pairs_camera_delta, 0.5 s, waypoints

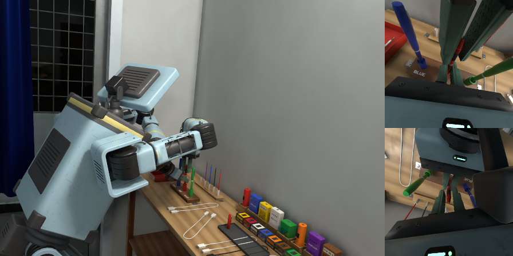R -31 207 1665, -9 97 22, -88 -18 44, 18. L -34 258 1677, 60 50 62, 60 23 -76, 9. Base. Camera 678, 9 -97 -21

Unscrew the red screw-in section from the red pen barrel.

R: position x=+0 y=+1 z=+0 rotation rx=-5.6 ry=+60.0 rz=+12.9 | L: position x=-1 y=+1 z=+1 rotation rx=+0.1 ry=-0.2 rz=+0.4 grip=-9 | base forward=+0 left=+0 turn_left=+0.0
